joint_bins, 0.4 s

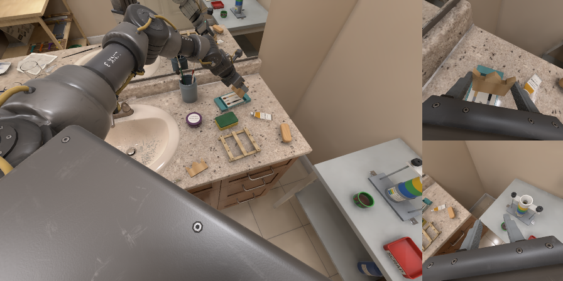R joints 96 70 -87 137 -70 -30 -37, 511 -356 1178, 70 10 -70, 15 -99 0, 45. L joints 86 27 -125 60 -18 4 -72, 769 265 968, 56 -28 -78, -45 -89 -1, 79. Torso joints 866. Base. Head 31 57. Camera 110 35 1548, 46 27 -84, 51 -86 0

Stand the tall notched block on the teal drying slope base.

128 128 128 129 128 128 129 105 110 117 134 89 154 148 93 161 128 128 128 128 128 128
